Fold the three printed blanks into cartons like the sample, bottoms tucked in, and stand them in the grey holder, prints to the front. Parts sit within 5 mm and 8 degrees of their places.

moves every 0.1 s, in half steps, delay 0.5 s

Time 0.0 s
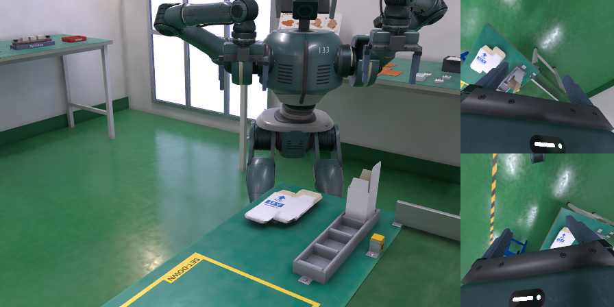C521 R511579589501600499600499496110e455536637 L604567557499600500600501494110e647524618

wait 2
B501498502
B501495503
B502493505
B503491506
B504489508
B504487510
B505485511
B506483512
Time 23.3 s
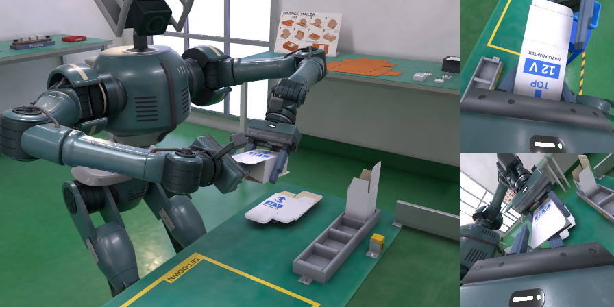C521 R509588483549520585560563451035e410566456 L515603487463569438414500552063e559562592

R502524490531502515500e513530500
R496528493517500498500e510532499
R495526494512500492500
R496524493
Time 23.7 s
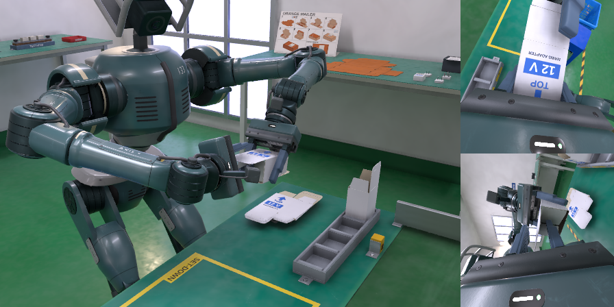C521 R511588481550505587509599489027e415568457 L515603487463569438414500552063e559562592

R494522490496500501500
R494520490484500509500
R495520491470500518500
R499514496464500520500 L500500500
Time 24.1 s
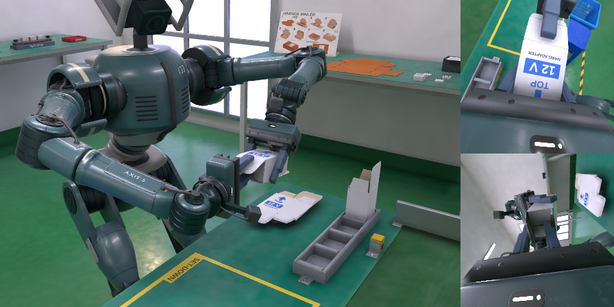C521 R511593479550493586503600506027e417574457 L515603487463569438414500552063e559561592

R500508500466500519500
R501504502476500515500
hold
hold
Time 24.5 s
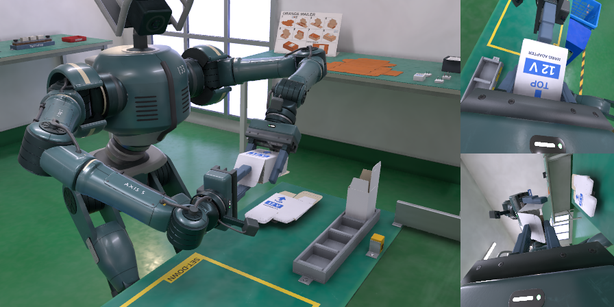C521 R510598477550500586500600500027e417572457 L515603487463569438414500552063e559561592

R500500500499500498500
hold
hold
hold
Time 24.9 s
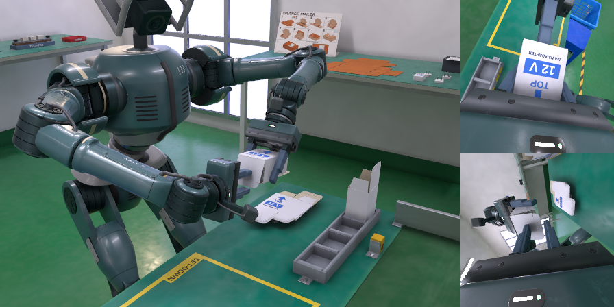C521 R510599477549524584488597479027e416565457 L515603487463569438414500552063e559561592

hold
hold
R501502504506500498500
R503502510509500495500
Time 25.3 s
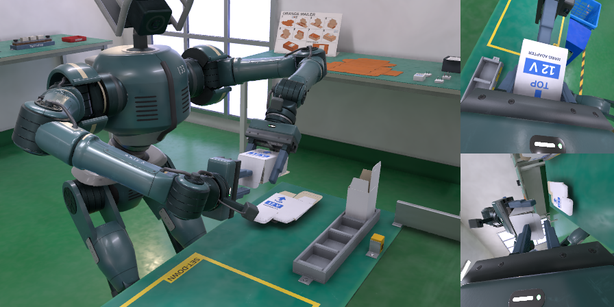C521 R510599477549525584488597478027e416565457 L515603487463569438414500552063e559561592

R505500512510500494500
R506496510512500492500
R505496509513500491500
R505498506516500491500
R504498505521500487500e508528501
R504498505527500485500
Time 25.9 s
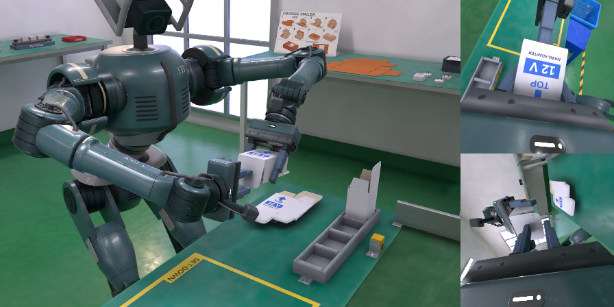C521 R511600478549520585491598482027e416567457 L515603487463569438414500552063e559561592

R502498506530500482500
R501496504530500482500
R500494500522500486500
R497492497512500492500
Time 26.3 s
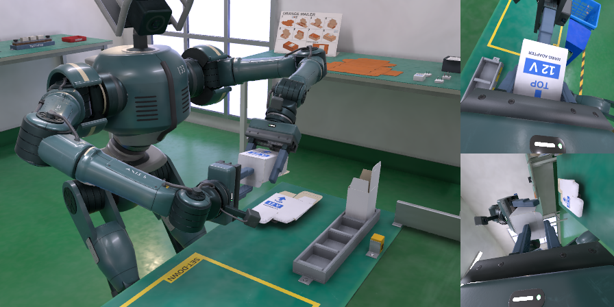C521 R512599480550507586497600493028e417573457 L515603487463569438414500552063e559562592

R498492494498500501500
R498492494490500506500
R498492494490500506500
R497492497
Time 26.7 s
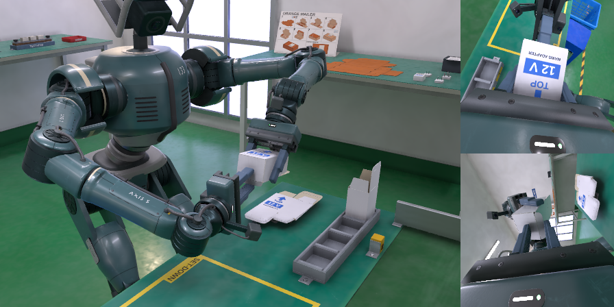C521 R512599480550482585510598515028e419582458 L515603487463569438414500552063e559562592

R499494498497500503500
R500492500495500504500
R501494502491500505500
R501500502490500506500
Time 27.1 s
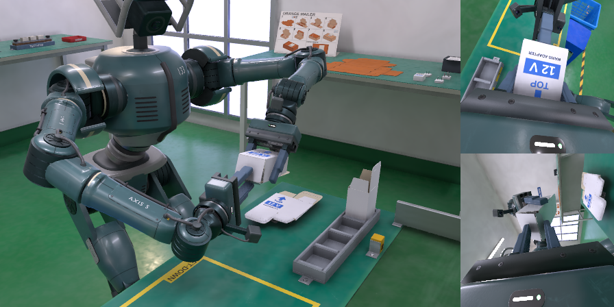C521 R511597479550485585508599512027e418579457 L515603487463569438414500551063e559562592

R501502504493500504497
R502502506497500503500
R504506507488500508509e503478500 Le500500497
R504512507478500514490e503462500
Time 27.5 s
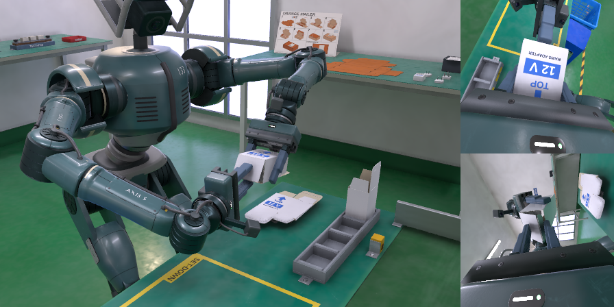C521 R511595479550490586505600508028e417577457 L515603487463569438414500552063e559562592

R502512506475500514500
R501514502479500513503
R503514503
R502514506
